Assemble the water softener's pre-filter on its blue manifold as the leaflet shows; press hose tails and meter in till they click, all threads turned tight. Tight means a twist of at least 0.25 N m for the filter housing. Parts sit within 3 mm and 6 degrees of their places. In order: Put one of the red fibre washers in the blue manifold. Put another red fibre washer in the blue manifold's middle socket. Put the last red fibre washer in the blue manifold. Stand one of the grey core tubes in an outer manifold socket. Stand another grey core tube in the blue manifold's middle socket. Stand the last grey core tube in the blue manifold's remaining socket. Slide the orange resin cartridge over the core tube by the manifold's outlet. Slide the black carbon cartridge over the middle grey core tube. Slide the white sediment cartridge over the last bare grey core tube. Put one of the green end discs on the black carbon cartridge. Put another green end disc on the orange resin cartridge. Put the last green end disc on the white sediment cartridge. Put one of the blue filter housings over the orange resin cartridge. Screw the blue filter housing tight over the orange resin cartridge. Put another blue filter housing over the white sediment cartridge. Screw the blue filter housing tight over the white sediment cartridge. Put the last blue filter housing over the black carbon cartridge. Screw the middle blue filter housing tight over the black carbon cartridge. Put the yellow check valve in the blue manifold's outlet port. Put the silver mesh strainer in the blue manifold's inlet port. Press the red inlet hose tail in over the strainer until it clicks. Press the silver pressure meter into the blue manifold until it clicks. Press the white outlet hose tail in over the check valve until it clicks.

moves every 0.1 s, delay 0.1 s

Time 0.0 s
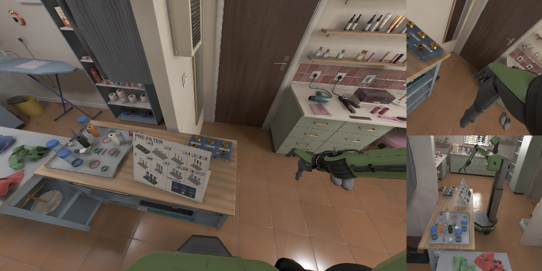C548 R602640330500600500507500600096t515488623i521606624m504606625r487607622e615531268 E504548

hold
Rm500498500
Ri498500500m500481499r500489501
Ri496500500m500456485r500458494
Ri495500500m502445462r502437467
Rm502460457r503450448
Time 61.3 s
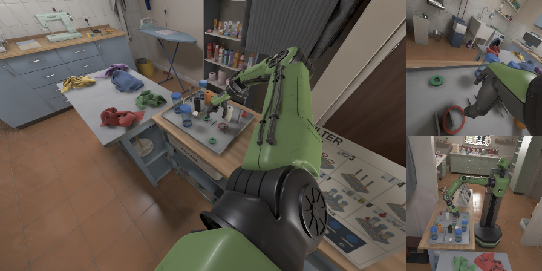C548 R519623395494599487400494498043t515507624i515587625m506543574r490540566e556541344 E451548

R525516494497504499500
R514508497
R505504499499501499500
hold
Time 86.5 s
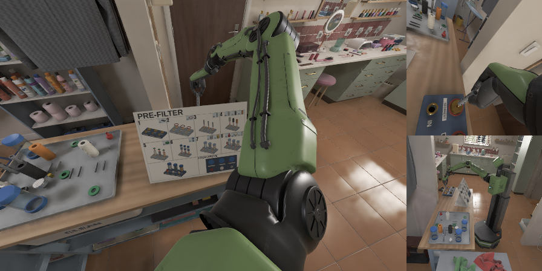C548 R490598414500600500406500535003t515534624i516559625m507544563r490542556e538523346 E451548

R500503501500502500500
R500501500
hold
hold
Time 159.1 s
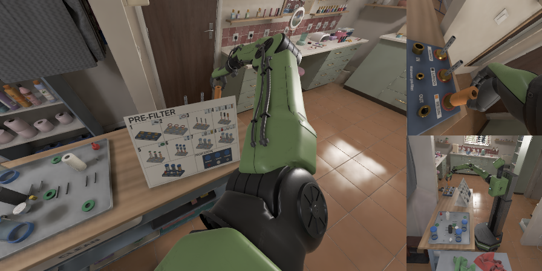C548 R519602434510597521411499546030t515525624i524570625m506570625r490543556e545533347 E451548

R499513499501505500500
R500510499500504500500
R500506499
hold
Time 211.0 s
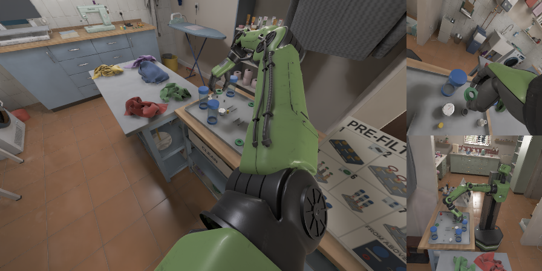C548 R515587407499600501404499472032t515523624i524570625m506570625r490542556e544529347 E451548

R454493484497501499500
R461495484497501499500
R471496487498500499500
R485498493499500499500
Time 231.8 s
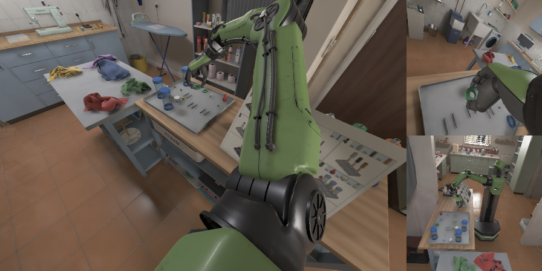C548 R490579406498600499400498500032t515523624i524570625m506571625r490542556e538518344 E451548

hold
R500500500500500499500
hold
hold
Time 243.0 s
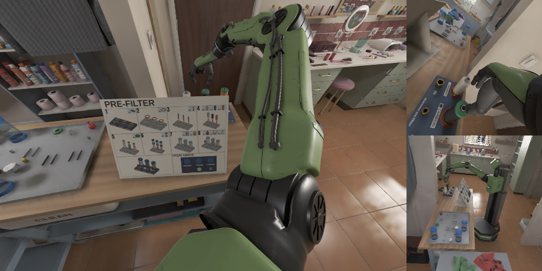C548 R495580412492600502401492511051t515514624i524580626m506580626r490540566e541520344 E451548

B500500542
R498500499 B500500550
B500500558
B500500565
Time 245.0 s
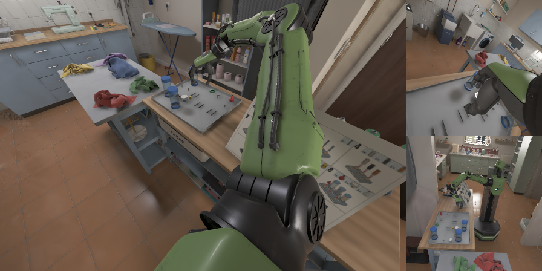C548 R494579411492600502401492511051t515514624i524580626m506580626r490540566e543520344 E451548

B500500518
B500500509
R502500500 B504500500
B514500492
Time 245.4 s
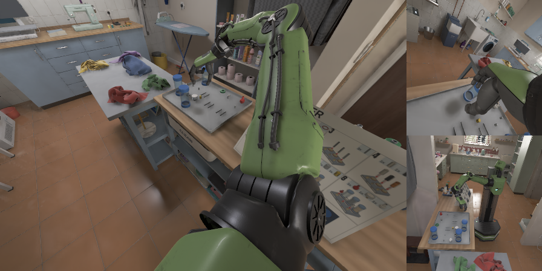C548 R495579412492600502401492511051t515514624i524580626m506580626r490540566e543520344 E451548

B526500486
B537499481
B547499476
R500500501 B556499473
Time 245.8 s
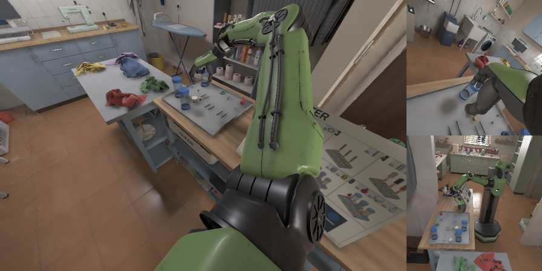C548 R495579412492600502401492511051t515514624i524580626m506580626r490540566e542520345 E451548

B562498470
B565498467
B568498467
B568498468
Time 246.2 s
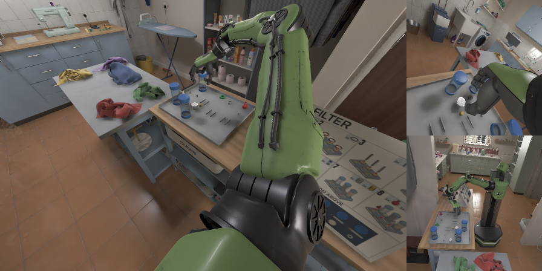C548 R495579412492600502401492511051t515514624i524580626m506580626r490540566e543520344 E451548

B565498467
B560498470
B554498474
B546499478
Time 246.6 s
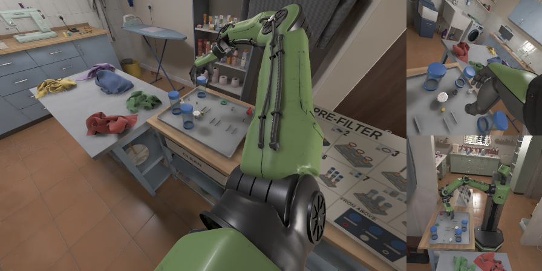C548 R495580412492600502401492511051t515514624i524580626m506580626r490540566e543520343 E451548

B536499483
R499499498 B524499488
R500499498 B512500494
hold
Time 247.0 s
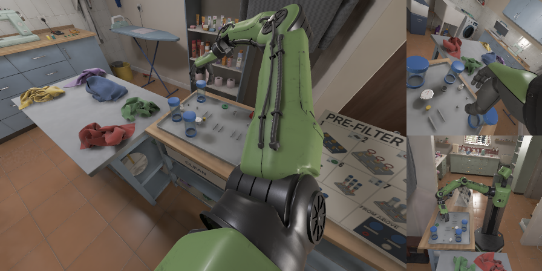C548 R495580411492600502401492511051t515514624i524580626m506580626r490540566e543520343 E451548

hold
hold
hold
R501502501
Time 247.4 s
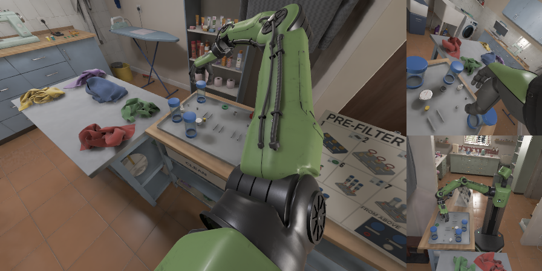C548 R495579412492600502401492511051t515514624i524580626m506580626r490540566e543520344 E451548

R509509505499503500500
R519519509499506499500
R528528513498509499500
R533532514498511498500
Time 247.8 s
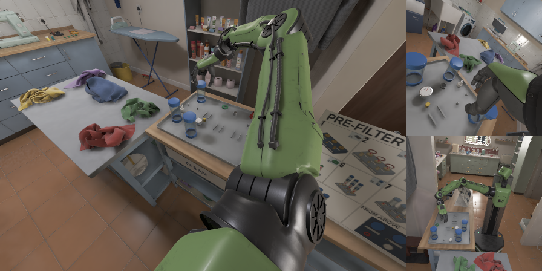C548 R499583414493600502401492515051t515514624i524580626m506580626r490540566e544522345 E451548

R535533513499511498500
R537532512500511498500
R537532510499512497500
R537531509499512497500
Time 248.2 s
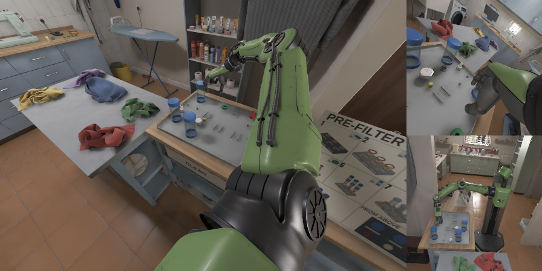C548 R516599419495600501406495533051t515514624i524580626m506580626r490540566e550533346 E451548

R534528507500511497500
R529525505500510498500
R519521503500509498500
R509518501500508498500
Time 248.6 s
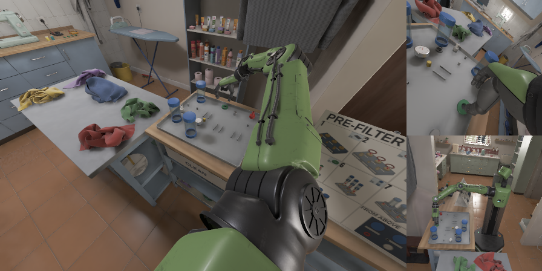C548 R528609422499600500411499546051t515514624i524580626m506580626r490540566e553538345 E451548

R503512500500505499500
R501505500
hold
R499500501
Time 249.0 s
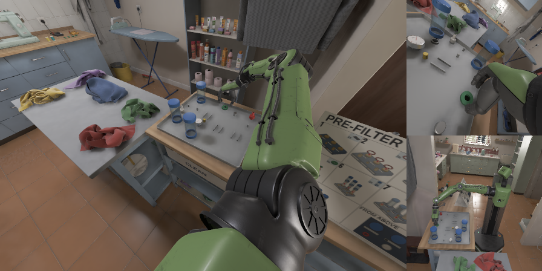C548 R531616422500600500415500553051t515514624i524580626m506580626r490540566e555540345 E451548

hold
hold
hold
hold
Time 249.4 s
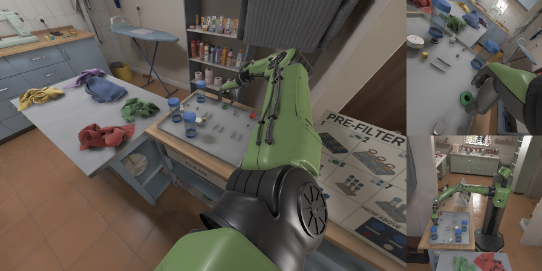C548 R531615422500600500415500553051t515514624i524580626m506580626r490540566e555540345 E451548

hold
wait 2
R500508500500504500500
R500516500500508500500
R500520500500510500500
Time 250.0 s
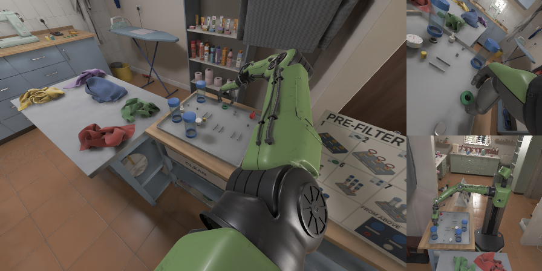C548 R531617422500600500417500556051t515514624i524580626m506580626r490540566e555540345 E451548

R500518500500509500500
R500511499500506500500
hold
Ri500501500m500501500
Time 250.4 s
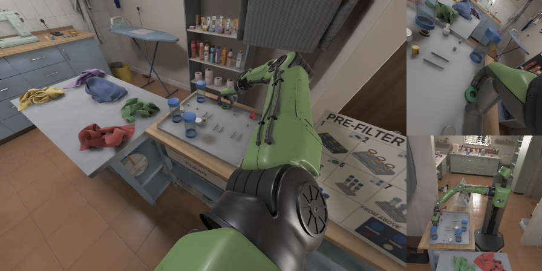C548 R531623422500600500424500565051t515514624i524580626m506580625r490540566e556542345 E451548

hold
Rt500504500i500495500m500496500
Rt500512500i500488500m500488500
Rt500512500i500488500
Rt500510500i499494500m500489500
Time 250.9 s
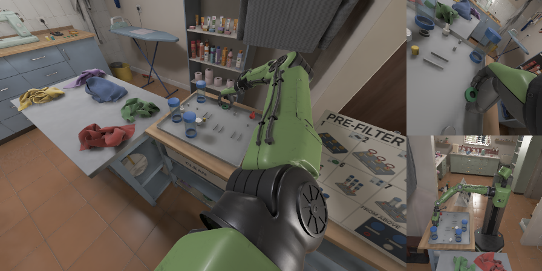C548 R531623422500600500424500565038t515520624i524574626m507573625r490540566e556542345 E451548

Rt500499500i499496500m500499500
Rt500503499i499497499m500497499r500500499
Rt501508498i500495499m500496498r500500497
Rt501511498m500495498
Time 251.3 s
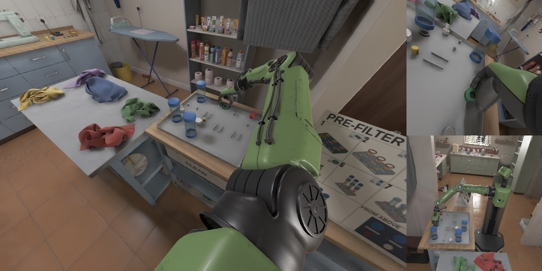C548 R531623422500600500424500565034t515522624i524570626m507570625r490540565e556541345 E451548

Rt501511498i500494499r500500497
Rm499494499r500500497
Rt500510498
Rr500500497
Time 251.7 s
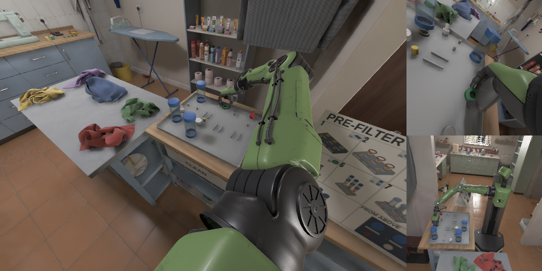C548 R531623422500600500424500565032t515523624i524570626m506570626r490540561e556542345 E451548

hold
R500499500m500494498r500501497
R499492499500495500500
R497483499500490500500t500508498i499496499m500495498r500501498
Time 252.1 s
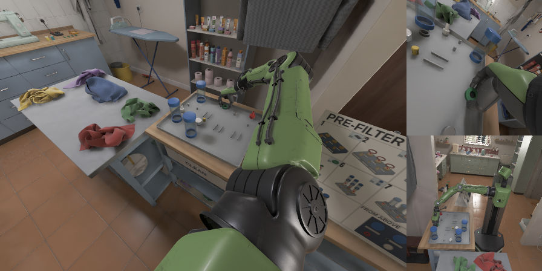C548 R531622422500600500423500564032t515523624i525569626m506570626r490541558e556541345 E451548

R492481497500489501500t500507499m500496499r500501499
R485484494500490502500i499497499
R475486491500490504500
R466485487500489505500
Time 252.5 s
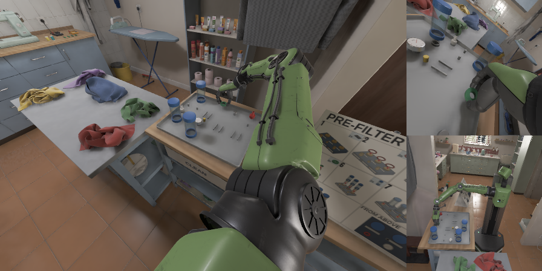C548 R526615421497600500414498551033t515522624i524569625m506570625r490542557e555540345 E451548

R461482484500488506500
R461481481500487506500
R462480479500488506500
R464480479500488506500
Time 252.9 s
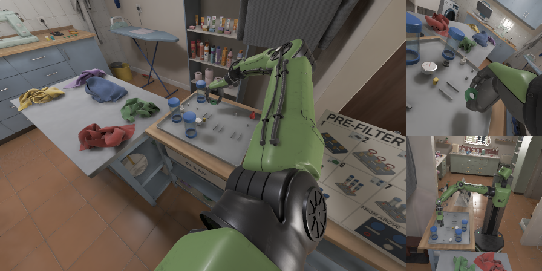C548 R508607413489599499406490533033t515522624i524569625m506570626r490542557e554534344 E451548

R471482481500490506500
R480487485500493505500t499509498i499496499m501495498
R490492492t499508499m501496499r500501500
R497497496
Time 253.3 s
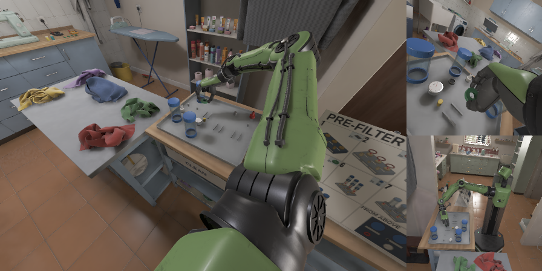C548 R498601407483598497404484523032t515522624i524569625m506570625r490542557e554531343 E451548

R500499499500500500500i500497500
R500500499
hold
hold
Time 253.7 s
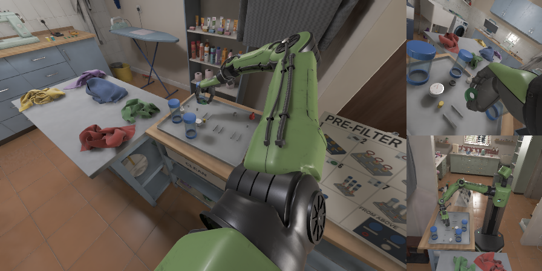C548 R498603406483598497404484523033t514522625i524569626m507570626r490543557e554531343 E451548

R500497499
R500490499e500491500
R500482499e500483500
R500477500e500478500
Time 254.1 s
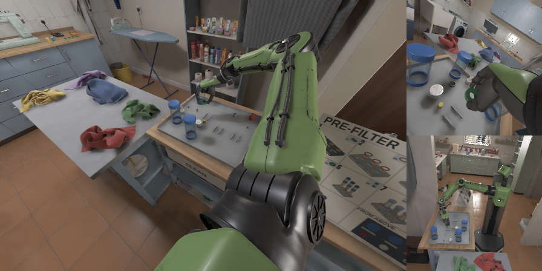C548 R498602406482598497404483523033t514522625i524569626m507570626r490543557e554531343 E451548

R500476499e500477500
R500479499e500479500
R500486499e500486500
Rt501507498i499497499
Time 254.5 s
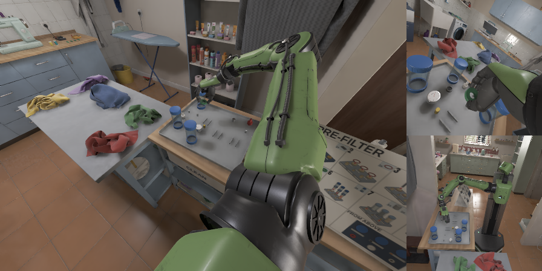C548 R498602406482598497404483523033t514522625i524569626m507570626r490543557e554532343 E451548

hold
hold
hold
hold
R501499500 B500500499
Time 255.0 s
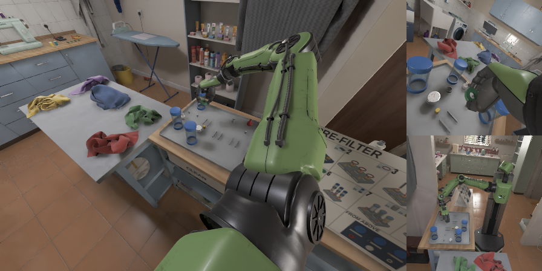C548 R498603406482598497404483523033t515522624i524569625m507570626r490543557e554531343 E451548

B500500493
R500500500 B500500483
B500500471
R502500500 B500500460
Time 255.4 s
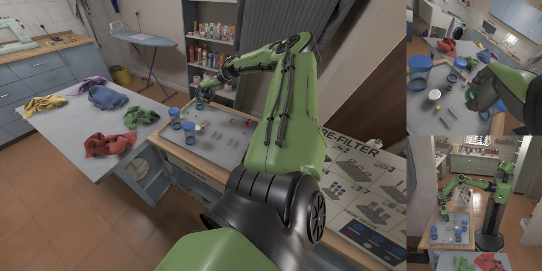C548 R498603406483598497404484523033t515522624i524569625m507570626r490543557e556531343 E451548

B500500451
B500500443
B500500435
R501499500 B500500429
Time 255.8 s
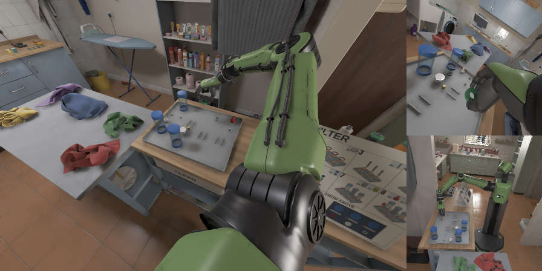C548 R499603406483598497404484523033t515522624i524569625m507570626r490543557e557531342 E451548

B500500424
B500500421
B500500419
B500500418
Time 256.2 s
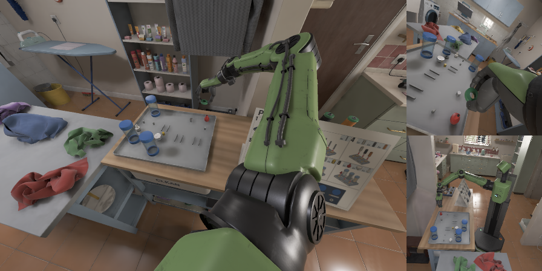C548 R499603406482598497404484523033t515522624i524569625m507570626r490543557e554531343 E451548

Rt501507499m499495498 B500500418
B500500421
B500500425
B500500430
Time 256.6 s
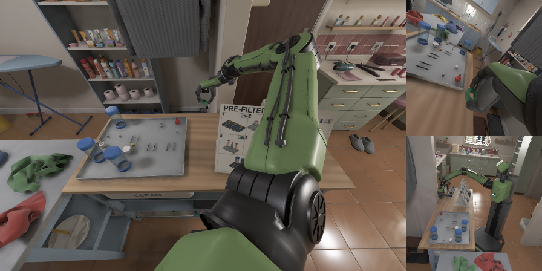C548 R499603406482598497404483523033t515522624i524569625m506569625r490543557e554531343 E451548

B500500437
B500500445
B500500453
B501500462
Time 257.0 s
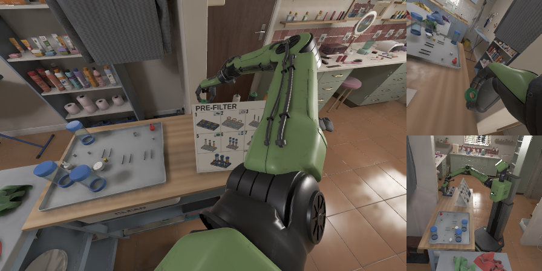C548 R499603406482598497404483523033t515522624i524569625m506569625r490543557e554531343 E451548

R498500499 B501500472
B500500483
R497499499
R498499499
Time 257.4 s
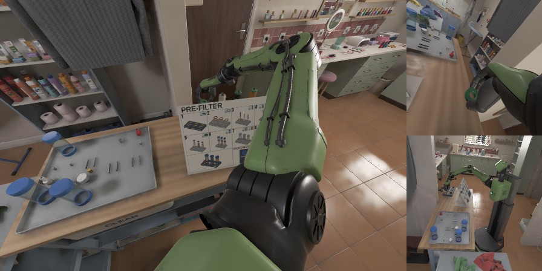C548 R499603406482598497404483523033t515522624i524569625m506569625r490543557e554531343 E451548

hold
hold
hold
Rt499508499
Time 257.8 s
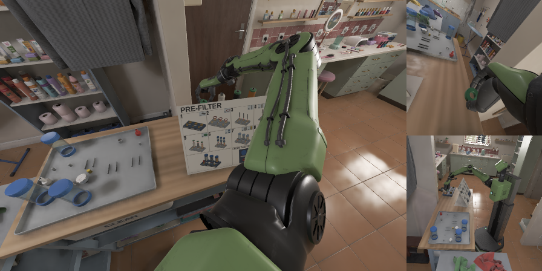C548 R498603406482598497404484523033t515522624i524569625m506569625r490543557e554531343 E451548

hold
hold
R501499502
R509496510500503498500
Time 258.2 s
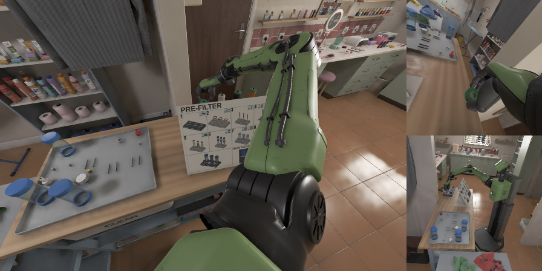C548 R498603406482598497404484523033t515522624i524569625m506569625r490543557e554531343 E451548

R518492520500506496500
R526488528500510494500
R530486531500512493500
R532486529500512494500
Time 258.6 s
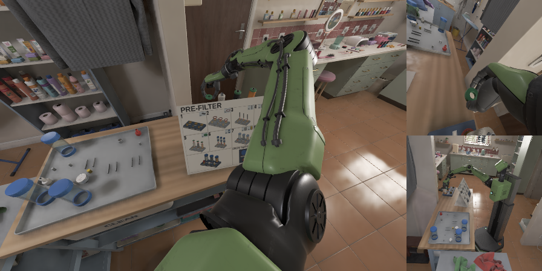C548 R507599415488599499406489533033t515522624i524569625m506569625r490543557e552531344 E451548

R532487526501511494500
R530494521501511494500t500510498
R525501515500509495500t500511498i500496499m500494498
R517508509500508496500r500500499
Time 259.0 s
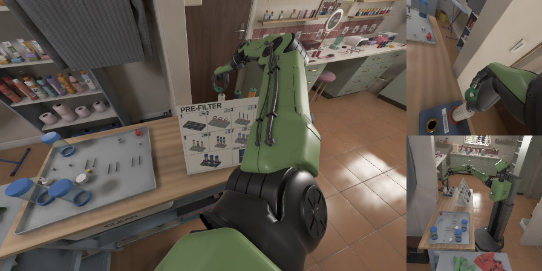C548 R520595425496600500412497548032t515522624i524569625m506570625r490543557e548532346 E451548

R510511506500506497500t500507499i500498500m500496499
R504508503500504498500i499498500
R501503501r500500501
R500500500
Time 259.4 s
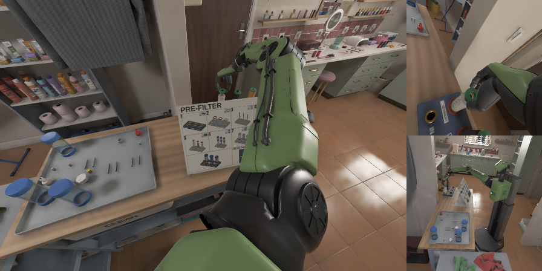C548 R524599427500600500416500554033t515522624i524569626m506570625r490543556e548534347 E451548

hold
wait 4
R499502499498504501500
R499504499497507502500
R499506500498506502500
